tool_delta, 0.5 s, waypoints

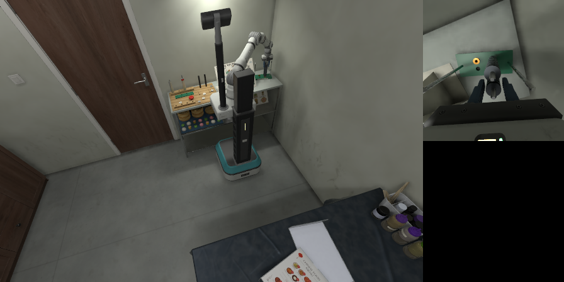R 498 1064 2013, 0 100 0, 100 0 2, 39. Base. Camera 2014, -8 74 67, 99 11 0

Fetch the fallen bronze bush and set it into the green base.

R500498472500500500499
